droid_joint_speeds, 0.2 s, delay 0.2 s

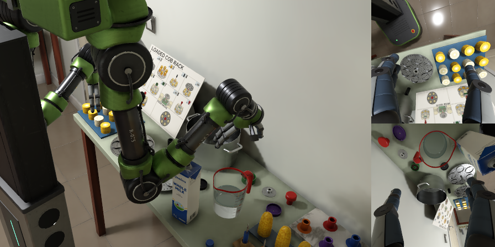R joints 26 -1 138 13 -94 -163, 446 -322 1166, 18 29 -94, -86 50 -1, 126, tips 0 -75 145, 12 74 147, -12 74 147. L joints 11 -18 136 -30 -91 -140, 346 330 1064, -3 2 -100, 50 86 0, 126, tips 0 75 146, 12 -74 147, -12 -74 147. Torso joints 785. Base. Camera -398 -859 1902, 61 55 -57, 69 -72 3

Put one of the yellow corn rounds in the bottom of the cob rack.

[0.00, 0.00, -0.01, 0.00, 0.00, 0.00, 0.00, 0.000, 0.000, 0.000, 0.000, 0.000, 0.000, 0.000, 0.000, 0.000, 0.04, -0.01, -0.24, 0.09, 0.30, 0.00, 0.05, 0.000, -0.043, 0.000, 0.000, 0.040, 0.000, 0.000, 0.040, 0.000, 0.000, 0.000, 0.000, 0.00]
